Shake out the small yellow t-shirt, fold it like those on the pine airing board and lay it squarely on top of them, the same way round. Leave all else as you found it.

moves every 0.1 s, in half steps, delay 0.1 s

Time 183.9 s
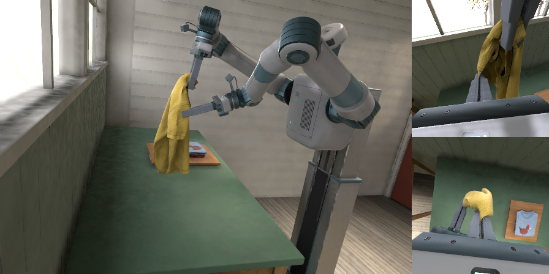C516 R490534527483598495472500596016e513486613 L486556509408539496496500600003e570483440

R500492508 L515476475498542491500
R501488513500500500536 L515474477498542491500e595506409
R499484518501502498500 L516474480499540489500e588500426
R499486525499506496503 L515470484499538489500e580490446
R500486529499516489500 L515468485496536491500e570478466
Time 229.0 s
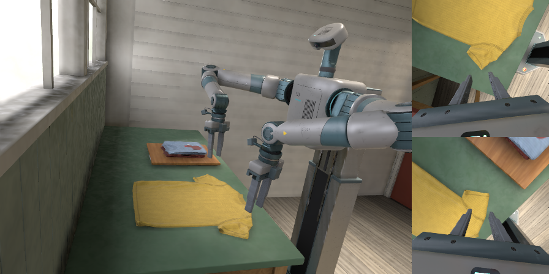C516 R526617573504600496570501572052e512526657 L556617459493600506570501571050e617523397

hold
hold
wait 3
Re499500498 Le498502501
R502498501e501504498 Le499506502
Re502508501 Le502512501
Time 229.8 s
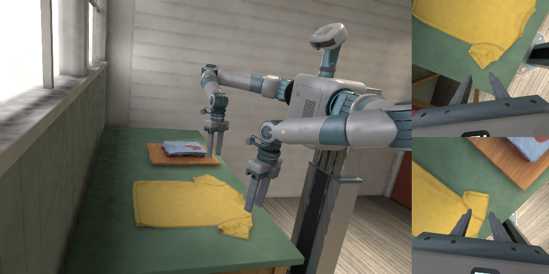C516 R525617573504600496569500572052e512526657 L555616458494600506569500572050e617523398

Re502514501 L502496501e504518501
Re503514503 Le506522500
Re503516503 Le506524502
Re505518504 Le506526502
Re505520504 Le506528502
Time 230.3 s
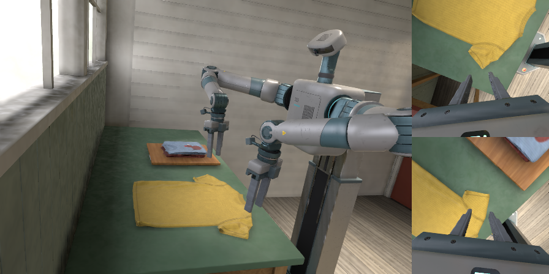C516 R525617573503600496569501572052e513529658 L556616458493600506569501572050e619527397

Re505520504 Le506530502
R501498502e505520504 Le505528504
Re506522502 Le503530503
Re506522502 Le503528503
Re504520501 L501500502e501526502
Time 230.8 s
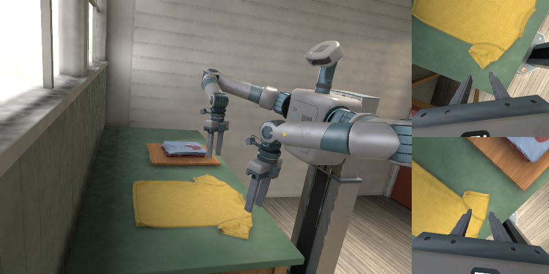C516 R525617573503600496569501572052e514533659 L556616458493600505569501572050e621534398

Re504516499 Le499520502
R502500501e502512499 Le499514502
hold
hold
hold
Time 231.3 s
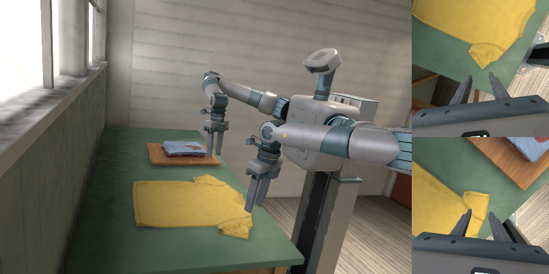C516 R525616573504600496569501572052e515535659 L556616458493600506569501572050e622537398

R501500502
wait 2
R502500501 L498498501
R505502489499498502500 L484496497500496500500
R509504476499494502500 L466496494500490500500
R514506458499490504500 L440494491499482498500
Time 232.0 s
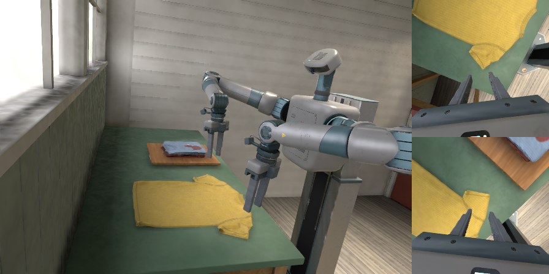C516 R526617572503600496568501573052e514535657 L553616458493600505568500574050e620536398

R517508442497488503497 L420494487499476498500
R521510427496486505500 L402492486499472498500e421482529
R524512417494486505500 L392492485499468498497e415478536
R526514412494484505500 L389490487497466497500
R526516412494484507500e478504402 L391492489497466497500
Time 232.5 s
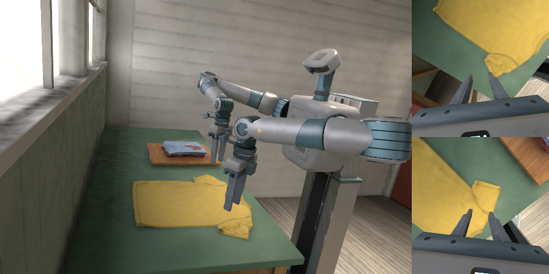C516 R530620556500600494560505579049e508536640 L532615454496600504551499586047e604532405

R526516412496482507500e481502401 L394494492499466498500
R528516410496482507497e484508397 L398496493499466498500
R528516410494482505500e489512401 L404496495498466499500
R527516414494484505500 L411496499496468499500
R519512441 L439496501498478499500e445492540
